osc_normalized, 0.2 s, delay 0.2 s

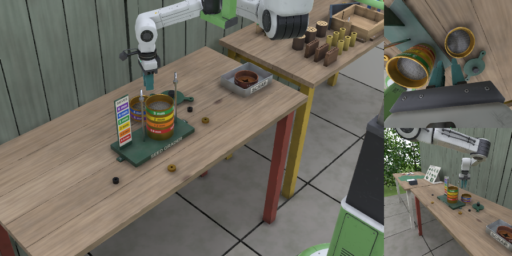R 820 120 172, 0 0 -100, 90 -43 -1, 20. Base. Camera -408 1129 1201, 55 -56 -62, -71 -71 1

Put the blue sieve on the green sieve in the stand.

[0.161, -0.056, -0.157, -0.002, -0.004, -0.059, 0.57, 0.000, 0.000, 0.000]
